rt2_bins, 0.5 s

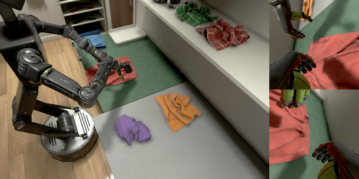R 552 -183 899, 26 -28 -93, 72 69 0, 62, tips 15 8 125, 21 85 125, 4 85 125, -13 86 122, -27 88 110. L 458 3 897, 28 26 -92, -65 76 1, 60, tips 15 -9 124, 21 -84 125, 4 -84 125, -12 -85 122, -28 -87 109. Base. Camera 224 -1034 1803, 28 59 -76, 91 -42 0

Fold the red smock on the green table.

0 151 128 127 149 148 81 90 128 128 128 128 128 128 128 128 128 128 128 128 128 128 128 131 104 127 109 150 172 96 128 128 128 128 128 128 128 128 128 128 128 128 128 128 128 128 128 128
